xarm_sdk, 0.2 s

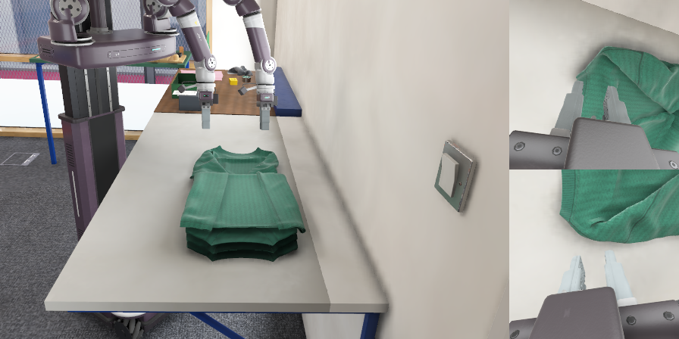R 323 142 117, 16 -17 -97, 65 -73 24, 28. L 488 285 113, 17 -19 -97, 65 -72 25, 28. Base. Camera 1307 -1018 632, -50 76 -41, 82 56 5
right.set_servo_cartesian([323.5, 141.5, 116.5, 166.4, -0.2, 41.8])
right.set_gripper_position(251)
left.set_servo_cartesian([487.5, 284.6, 112.8, 165.5, 0.0, 42.1])
left.set_gripper_position(255)
base.move(0.0, 0.0, 0.0)

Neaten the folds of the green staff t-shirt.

right.set_servo_cartesian([323.1, 141.9, 116.6, 166.4, -0.2, 41.8])
left.set_servo_cartesian([487.2, 285.0, 112.9, 165.4, 0.0, 42.1])
base.move(17.6, -42.2, 4.2)
